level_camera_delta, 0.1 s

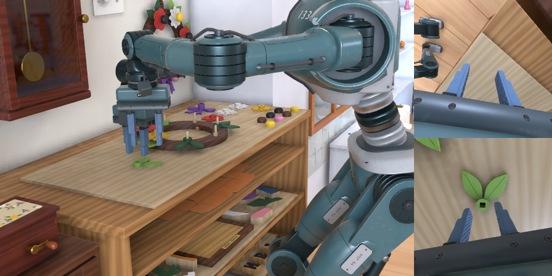R -201 439 1404, 0 100 0, 84 0 -54, 40. L -147 347 1185, 0 100 0, -100 0 6, 46. Base. Camera 492, -1 28 96, 100 4 0

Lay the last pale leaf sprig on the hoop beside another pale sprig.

R500504500500500500500 L500500500 B500500500
